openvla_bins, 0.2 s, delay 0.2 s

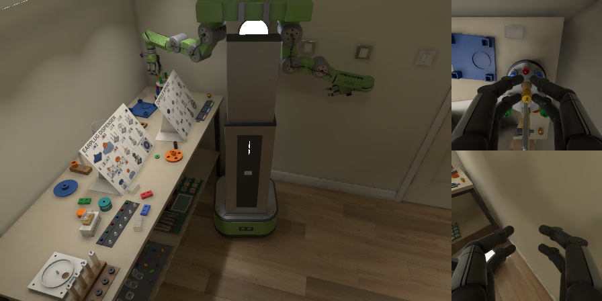R 683 -388 1991, -49 -2 87, 80 -39 45, 40, tips 18 -28 147, 18 28 146, -18 28 146, -18 -28 147. L -491 -539 2155, 1 77 64, 29 -62 73, 8, tips 18 12 147, 18 -13 147, -18 -16 147, -18 17 147. Base. Camera 1150, -1 -77 -64

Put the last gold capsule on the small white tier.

128 128 128 128 128 128 82 128 128 128 128 128 128 128 128 128 128 128 128 128 128 128 128 126 126 1 128 127 128 128 130 128 128 127 128 128 129 128 128 128 128
